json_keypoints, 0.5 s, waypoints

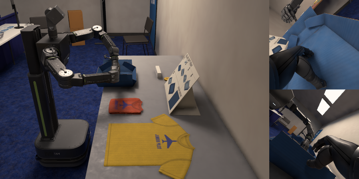R 506 -196 126, 0 67 -75, -1 75 67, 33, tips 12 16 104, 18 62 105, 4 62 105, -11 63 102, -23 65 92. L 494 55 13, 1 -3 -100, -18 98 -3, 81, tips 13 9 102, 18 -89 104, 3 -90 105, -10 -90 102, -23 -88 86. Base. Camera 628 -1746 808, 2 89 -46, 100 -2 1
{"right": {"points": [506.1, -276.2, 215.6, 505.9, -216.3, 108.2, 505.3, -176.5, 143.7], "thumb": [12.4, 16.1, 104.4], "index": [17.6, 62.0, 105.1], "middle": [3.8, 62.2, 105.2], "ring": [-10.8, 63.0, 102.0], "little": [-23.3, 64.7, 91.7]}, "left": {"points": [492.2, 57.9, 132.7, 484.4, 104.4, 11.4, 502.7, 5.5, 14.1], "thumb": [13.3, 8.8, 102.0], "index": [17.6, -89.1, 103.9], "middle": [3.3, -89.8, 104.8], "ring": [-10.5, -90.3, 102.2], "little": [-23.2, -87.5, 85.9]}, "base": [0.0, 0.0, 0.000]}

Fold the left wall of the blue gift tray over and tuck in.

{"right": {"points": [507.1, -253.4, 208.6, 506.9, -193.2, 101.4, 506.4, -153.5, 136.9], "thumb": [12.2, 16.2, 104.1], "index": [17.7, 62.2, 105.1], "middle": [3.8, 62.4, 105.3], "ring": [-10.8, 62.8, 102.0], "little": [-23.0, 65.1, 91.3]}, "left": {"points": [493.6, 55.3, 121.8, 485.0, 100.2, 1.9, 501.2, 10.8, 1.7], "thumb": [13.9, 6.2, 103.2], "index": [17.6, -89.1, 103.8], "middle": [2.4, -85.7, 106.3], "ring": [-10.4, -89.7, 102.1], "little": [-23.1, -87.7, 85.9]}, "base": [-0.1, 0.0, 0.000]}
